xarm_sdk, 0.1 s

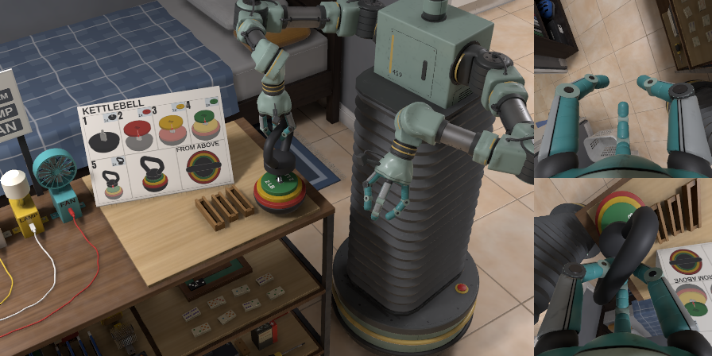R 492 -141 1064, -2 0 -100, 38 -92 0, 3, tips 0 -19 145, 4 0 146, -5 1 145. L 510 260 1060, 50 5 -87, -4 -100 -8, 47, tips 0 31 147, 27 -16 147, -27 -15 146. Base. Camera 1456 1032 2202, -47 -60 -65, -76 65 -4
right.set_servo_cartesian([491.9, -140.7, 1063.8, -179.9, 0.9, 22.6])
right.set_gripper_position(16)
right.move_thumb(0.0, -18.6, 145.0)
right.move_index(3.9, 0.4, 145.5)
right.move_middle(-5.3, 1.2, 144.6)
left.set_servo_cartesian([510.0, 259.8, 1060.5, -175.0, -29.6, -4.9])
left.set_gripper_position(279)
left.move_thumb(0.0, 31.4, 146.5)
left.move_index(26.8, -15.7, 146.6)
left.move_middle(-27.4, -15.4, 146.5)
base.move(0.0, 0.0, 0.0)

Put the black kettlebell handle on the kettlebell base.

right.set_servo_cartesian([506.6, -122.5, 1066.0, -179.1, 0.8, 23.3])
right.set_gripper_position(198)
right.move_thumb(0.0, 7.7, 129.0)
right.move_index(-30.2, -17.7, 112.5)
right.move_middle(27.2, -15.7, 113.1)
left.set_servo_cartesian([509.2, 260.1, 1060.9, -174.9, -29.7, -5.0])
left.move_thumb(0.0, 31.8, 147.2)
left.move_index(27.5, -15.5, 146.8)
left.move_middle(-27.6, -16.1, 146.8)
